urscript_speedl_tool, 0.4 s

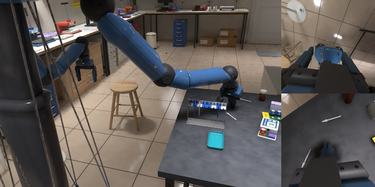R 453 563 1059, 32 87 37, 75 0 -66, 3. L -347 499 1317, 0 100 0, 97 0 -23, 94. Base. Camera 581, -2 42 91, 100 4 0

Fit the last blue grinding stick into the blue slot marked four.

speedl(in_tool([-0.005, -0.005, -0.144, 0.10, 0.01, 0.61]), a=5) # right
rq_move(255) # right
speedl(in_tool([0.000, 0.000, 0.000, 0.00, 0.00, 0.00]), a=5) # left
rq_move(0) # left
set_base([0.000, 0.000, 0.000])
